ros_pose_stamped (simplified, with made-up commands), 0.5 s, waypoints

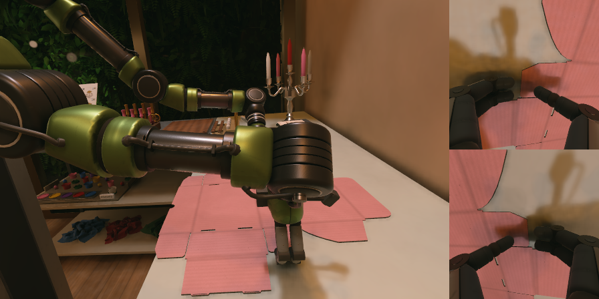R 654 -172 12, 0 16 -99, 0 -99 -16, 29, tips 0 -23 129, 12 22 130, -12 22 130. L 653 193 11, 0 -16 -99, 0 -99 16, 28, tips 0 23 129, 12 -22 130, -12 -22 130. Base. Camera 579 -550 331, -4 95 -31, 100 2 -8
right_pose: {position: {x: 0.6536, y: -0.1722, z: 0.0117}, orientation: {x: -0.997, y: 0.000, z: 0.001, w: 0.080}}
right_gripper: {position: 0.0285}
right_thumb: {thumb_x: 0.0000, thumb_y: -0.0234, thumb_z: 0.1294}
right_index: {index_x: 0.0115, index_y: 0.0222, index_z: 0.1302}
right_middle: {middle_x: -0.0115, middle_y: 0.0222, middle_z: 0.1302}
left_pose: {position: {x: 0.6533, y: 0.1935, z: 0.0114}, orientation: {x: 0.997, y: -0.001, z: 0.000, w: 0.078}}
left_gripper: {position: 0.0279}
left_thumb: {thumb_x: 0.0000, thumb_y: 0.0230, thumb_z: 0.1295}
left_index: {index_x: 0.0115, index_y: -0.0220, index_z: 0.1302}
left_middle: {middle_x: -0.0115, middle_y: -0.0220, middle_z: 0.1302}
base: {forward: 0.0000, left: 0.0000, turn_left: 0.000}

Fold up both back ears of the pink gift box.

right_pose: {position: {x: 0.6535, y: -0.1719, z: -0.0010}, orientation: {x: -0.997, y: 0.000, z: 0.000, w: 0.080}}
right_gripper: {position: 0.0289}
right_thumb: {thumb_x: 0.0000, thumb_y: -0.0236, thumb_z: 0.1294}
right_index: {index_x: 0.0115, index_y: 0.0224, index_z: 0.1303}
right_middle: {middle_x: -0.0115, middle_y: 0.0226, middle_z: 0.1315}
left_pose: {position: {x: 0.6534, y: 0.1929, z: -0.0011}, orientation: {x: 0.997, y: -0.001, z: 0.001, w: 0.077}}
left_gripper: {position: 0.0283}
left_thumb: {thumb_x: 0.0000, thumb_y: 0.0232, thumb_z: 0.1295}
left_index: {index_x: 0.0115, index_y: -0.0223, index_z: 0.1303}
left_middle: {middle_x: -0.0115, middle_y: -0.0224, middle_z: 0.1314}
base: {forward: 0.0000, left: -0.0002, turn_left: 0.000}
